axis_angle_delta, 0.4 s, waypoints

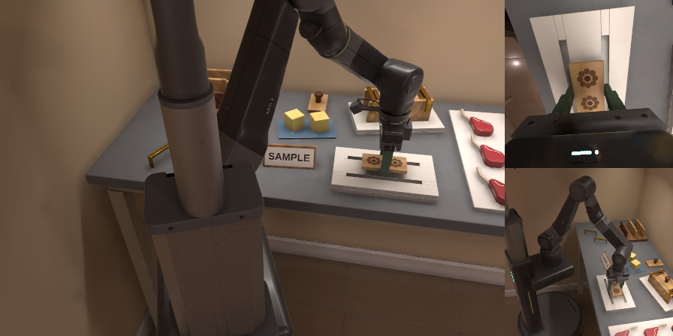R 229 -457 50, 0 0 -100, 92 -40 0, 56. Base. Camera -524 -8 704, 77 -12 -63, -18 -98 -4

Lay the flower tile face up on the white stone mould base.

position: -0.1 0.0 -0.6; rotation: -0.75 0.58 0.32 0.5; gripper: 4.6
base: 0.0 0.0 0.0
